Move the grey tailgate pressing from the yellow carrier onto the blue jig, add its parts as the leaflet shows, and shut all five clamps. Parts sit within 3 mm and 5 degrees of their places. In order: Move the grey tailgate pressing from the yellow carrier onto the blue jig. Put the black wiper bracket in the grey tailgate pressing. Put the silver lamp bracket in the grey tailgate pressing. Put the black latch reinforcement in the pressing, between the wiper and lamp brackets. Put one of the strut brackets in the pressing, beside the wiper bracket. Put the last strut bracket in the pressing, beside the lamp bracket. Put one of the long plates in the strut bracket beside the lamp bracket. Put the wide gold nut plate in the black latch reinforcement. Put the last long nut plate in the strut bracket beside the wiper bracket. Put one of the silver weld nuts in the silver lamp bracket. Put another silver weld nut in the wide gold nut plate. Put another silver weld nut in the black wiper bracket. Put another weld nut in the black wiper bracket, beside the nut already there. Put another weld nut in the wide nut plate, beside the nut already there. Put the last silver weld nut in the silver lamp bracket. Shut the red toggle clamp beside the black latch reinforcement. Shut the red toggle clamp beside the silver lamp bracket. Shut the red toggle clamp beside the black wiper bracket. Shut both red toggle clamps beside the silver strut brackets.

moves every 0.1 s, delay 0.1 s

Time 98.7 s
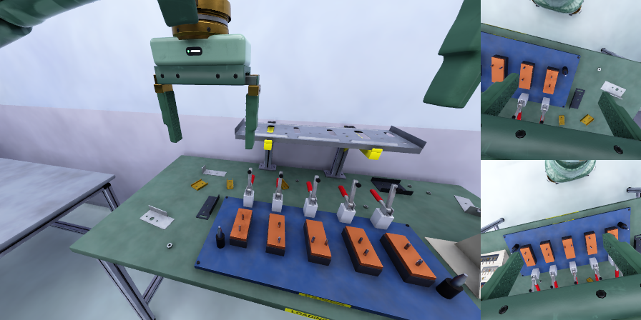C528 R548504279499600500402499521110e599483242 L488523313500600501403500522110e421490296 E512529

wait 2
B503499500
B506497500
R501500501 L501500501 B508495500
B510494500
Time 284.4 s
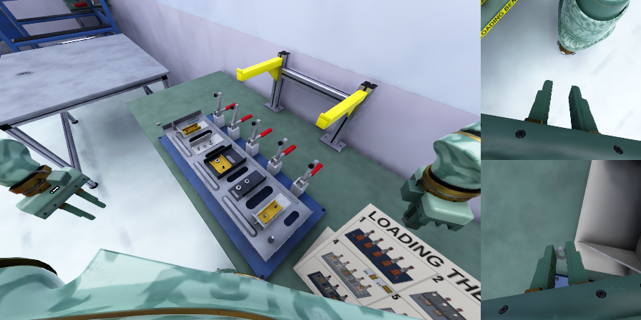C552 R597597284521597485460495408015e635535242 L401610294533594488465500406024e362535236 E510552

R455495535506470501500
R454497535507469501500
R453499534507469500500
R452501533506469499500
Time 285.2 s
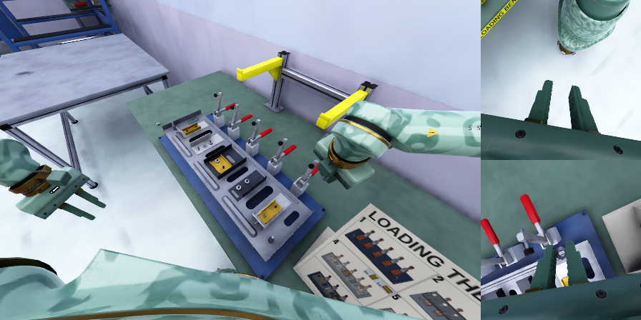C552 R556596314519596522549511413015e614532280 L401610294533594488465500406024e362535236 E510552

R450510528506471497500e464503527
R450512527506472496500
R450513525506473496500
R450514523505475496500
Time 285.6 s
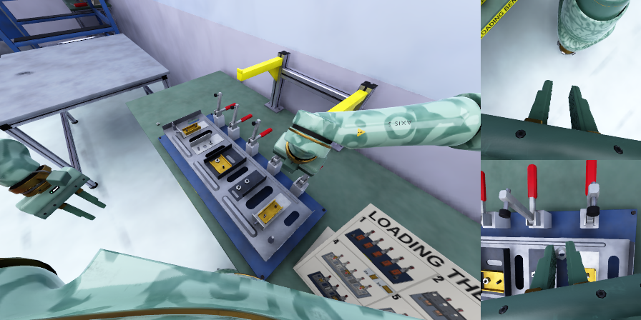C552 R535600326511592537581513443015e597532292 L401610294533594488465500406024e362535236 E510552

R450515522505476495500
R449516522505476495500
R449517520504477495500
R450517519504479495500
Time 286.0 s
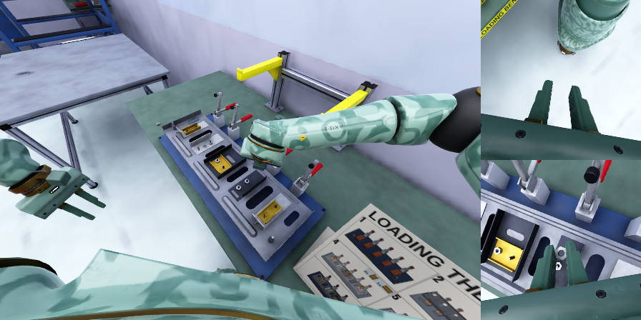C552 R513607336502589545597509478015e579537300 L401610294533594488465500406024e362535236 E510552

R450518517503481496500
R451518515503483496500
R459515512503486497500
R470512508502490498500
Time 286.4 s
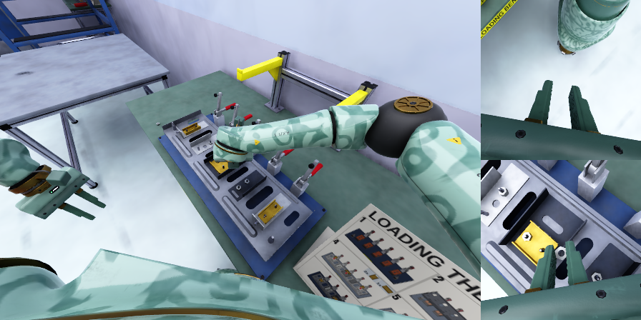C552 R491615344495587549600502507015e560543303 L401610294533594488465500406024e362535236 E510552

R484506505501495499500
hold
R500500500
hold
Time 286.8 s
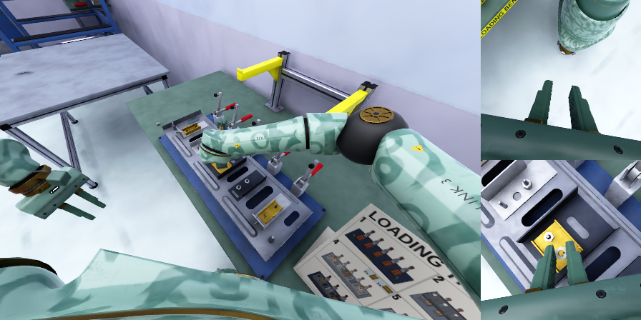C552 R483618346492587550599500516015e552546302 L401610294533593488465500406024e362535236 E510552

hold
hold
hold
R500500499
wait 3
R500505499
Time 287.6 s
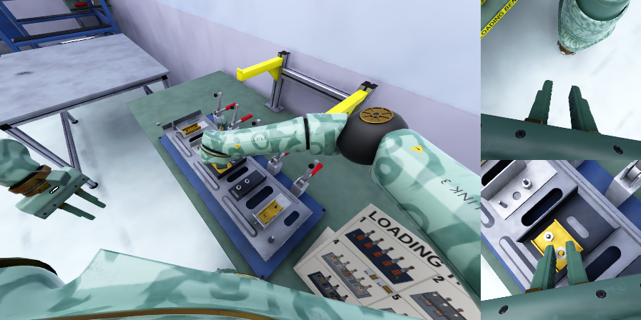C552 R483618346492586550599500516015e552546302 L401610294533593488465500406024e362535236 E510552

R500509498499499500500
R500511498
R500512499
R500510500500500501500
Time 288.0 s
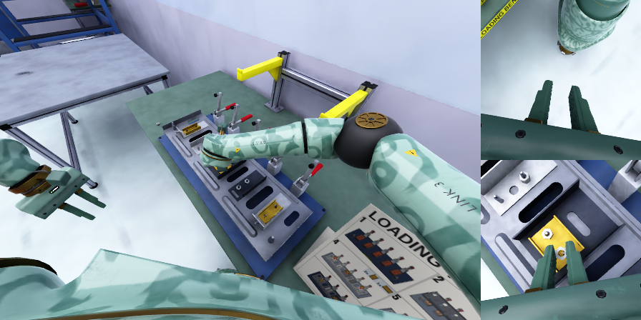C552 R482622345492587549599500517015e552548302 L401610294533593488465500406024e362535236 E510552

R500508500
R501508499
R500508499
R500508500
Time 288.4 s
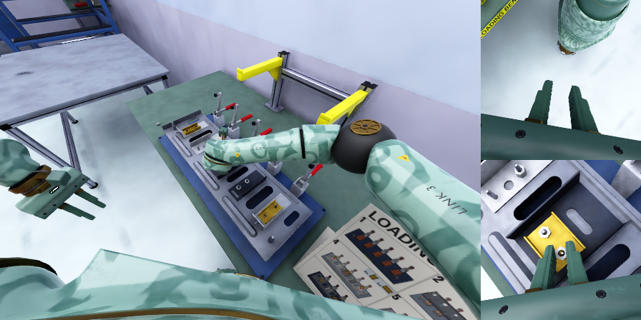C552 R482626345491587549599501517015e552551301 L401610294533593488465500406024e362535236 E510552

R499508500
R499505500
R499502500
hold
hold
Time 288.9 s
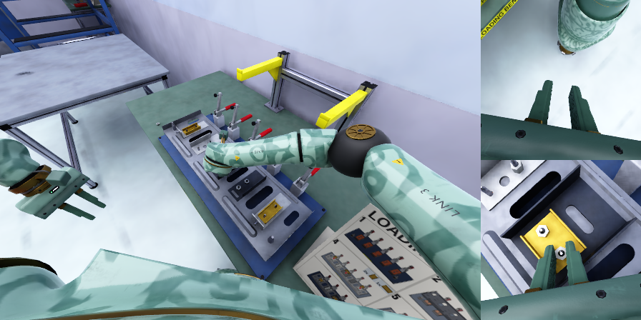C552 R482629346491587549599501516015e551554301 L401610294533593488465500406024e362535236 E510552

R500502500500500500510
R500502500500500500509
hold
R500501500
R500498498
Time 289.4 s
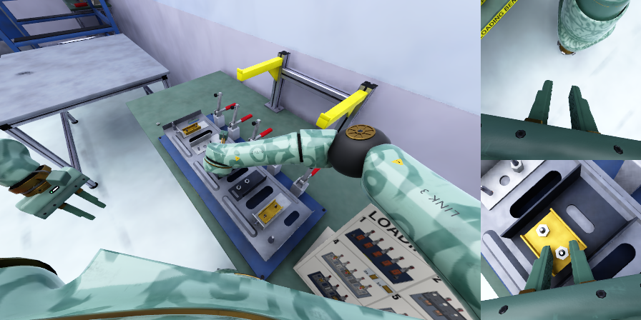C552 R482629346491587549599501517024e551554301 L401610294533593488465500406024e362535236 E510552

R501494496
R502486492
R503479488
R505473488497500499500
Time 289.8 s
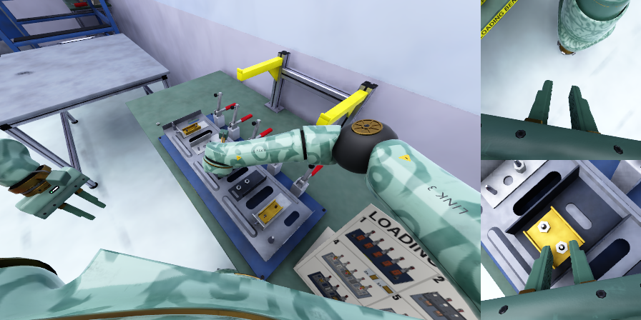C552 R483625343491587549599501517024e552551301 L401610294533593488465500406024e362535236 E510552

R508468490493500498500e510472503
R514465496488500498500
R520462504485501497500
R523462509483501497500
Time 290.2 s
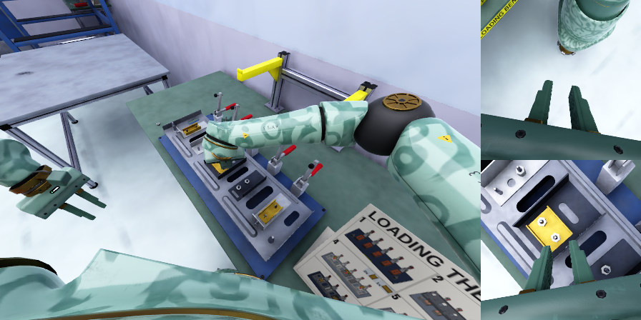C552 R488611340493592538599500517024e557541303 L401610294534593488465500406024e362535236 E510552

R523461509481500497500
R522459508482500497500
R521458507483500497500
R519462506486500498500
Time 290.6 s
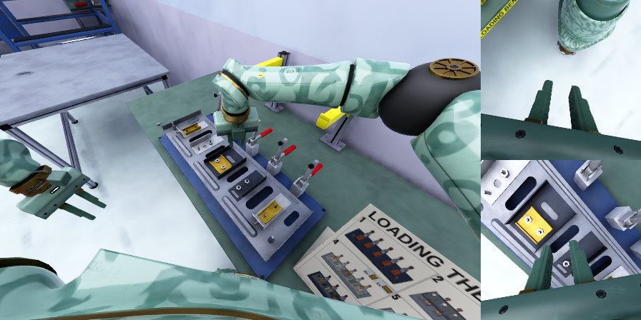C552 R498594345498599513599500516024e561530302 L401610294533593488465500406024e362535236 E510552

R514469504490500499500
R509479502494500499500
hold
hold
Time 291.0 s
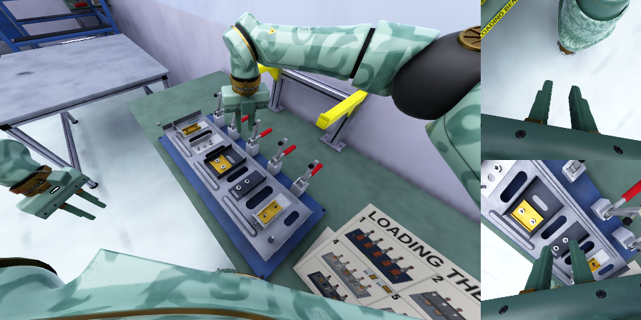C552 R503582346499600500599501517024e559522301 L401610294533593488465500406024e362535236 E510552

R501500500
hold
B501502498
B503508490
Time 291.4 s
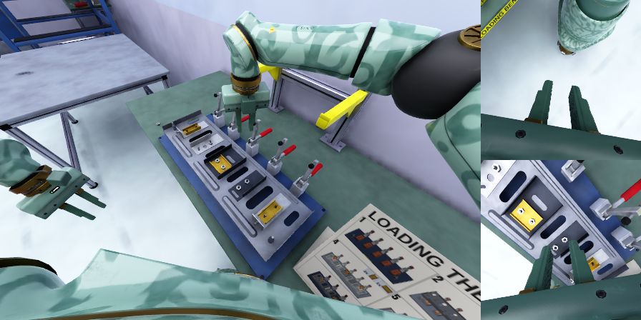C552 R503582347500600500599500517024e559522301 L401610294533593488465500406024e362535236 E510552

B506517479
B510526468
B514534458
B517541448
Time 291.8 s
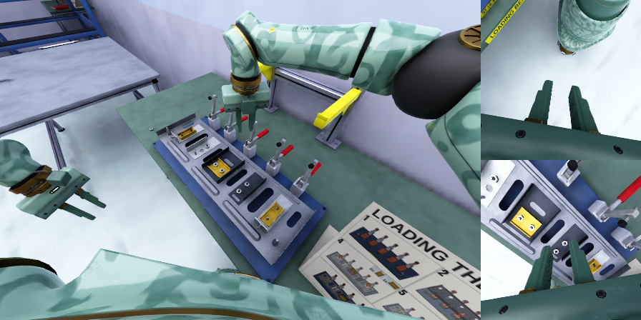C552 R503582347500600501599500517024e559522302 L401610294533594488465500406024e364535233 E510552

B520546440
B522551435
B524555431
B525557428
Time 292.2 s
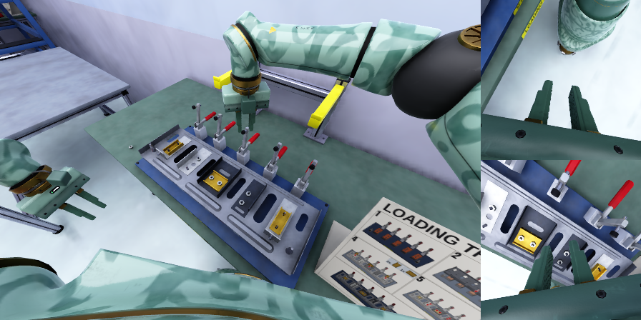C552 R503582347500600500599500517024e560522302 L401610294533593488465500406024e364535231 E510552

B525558427
B525557428
B524554431
B522550436
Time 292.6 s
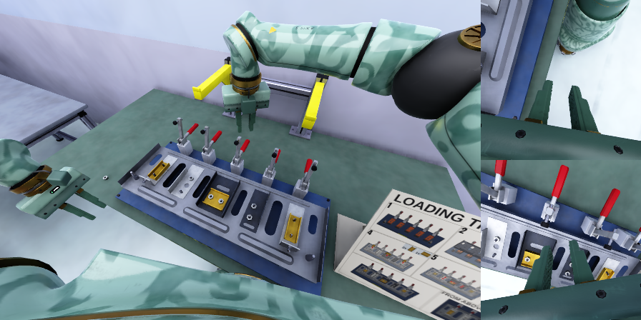C552 R503582347500600500599500517024e560522301 L401611294534593488465500406024e365535231 E510552

B519545443
B516539451
B513532460
B510524470
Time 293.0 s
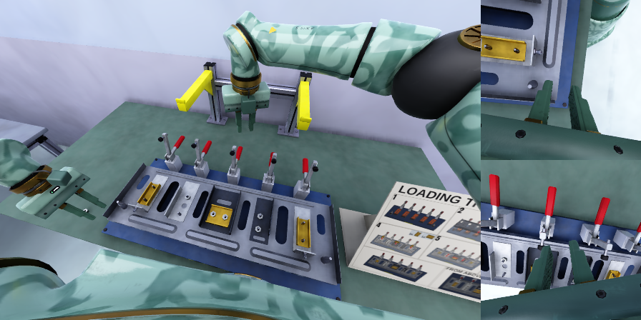C552 R503582346500600500599500517024e560522301 L401611294534593488465500406024e364535233 E510552

B506515482
B502506493
hold
hold
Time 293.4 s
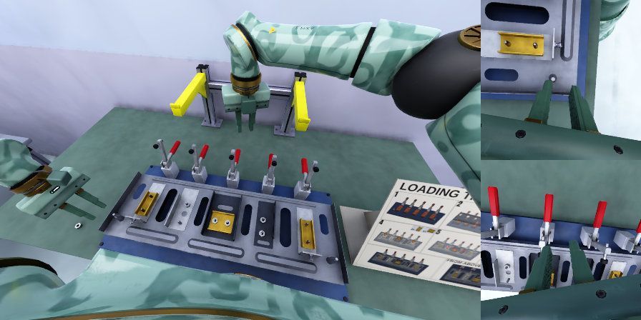C552 R503582346500600500599500517024e559522301 L401611294534593488465500406024e362535236 E510552

hold
hold
hold
hold
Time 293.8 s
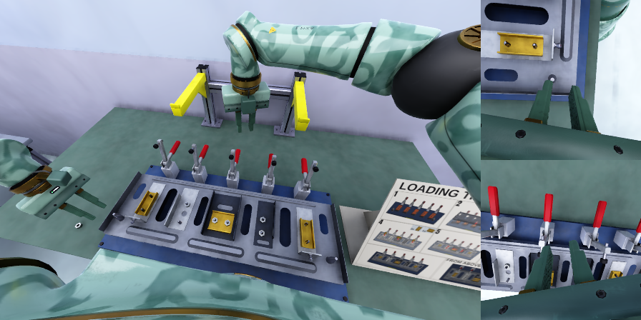C552 R503582347500600500599500517024e559522301 L401610294533593488465500406024e362535236 E510552

L490505499500498500512
L478512500500495501500
L468517501500491501500
L463520501500489501500
